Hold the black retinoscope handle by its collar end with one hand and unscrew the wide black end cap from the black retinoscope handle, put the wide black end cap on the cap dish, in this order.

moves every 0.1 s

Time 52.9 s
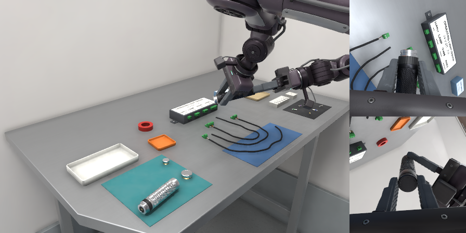C525 R562579465403524494497463407028e704551480 L538587464467584544482449584029e527502372

R503499500551487503500
R503499500551487503500 L499499499
R503500500550487503500
R503499499550488503500
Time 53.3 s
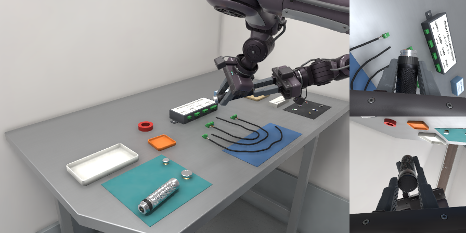C525 R562579465403524493514529405028e703547482 L538587464467584544482449584029e528502373

R503499499550487503500e497488506
R503499499547488503500
R503499499529493502500
R503499500510497501500
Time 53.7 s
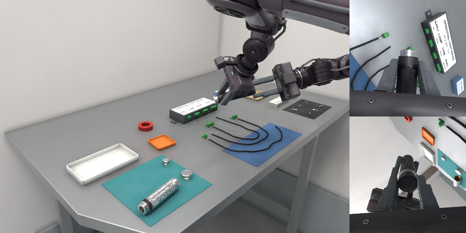C525 R562579465403524493524580445028e702544484 L538587464467584544482449584029e528503373

hold
hold
R502500499500500500512
hold
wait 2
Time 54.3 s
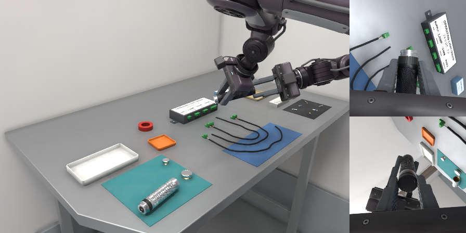C525 R562579465403524493524581446032e702543484 L538587464467584544482449584029e528503373

hold
R501499499
R501499499496501500500
R500499499478506498500
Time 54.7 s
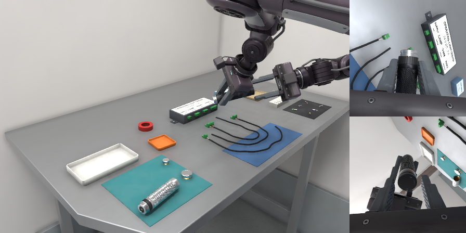C525 R563579465403524493524579444040e702543484 L537587464467584543482449584029e527503372

R500499499459511497500
R500499499451512497500
R500499499450512497500
R500499499450513497500e499508497
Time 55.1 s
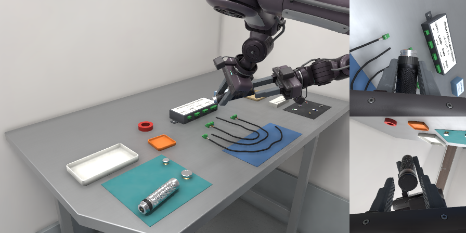C525 R562579465403524493513523403040e704547482 L537587464467584543482449584029e527503372

R500500499450513496500
R499499499450513497500
R500499499450513497500
R500499499449513497500
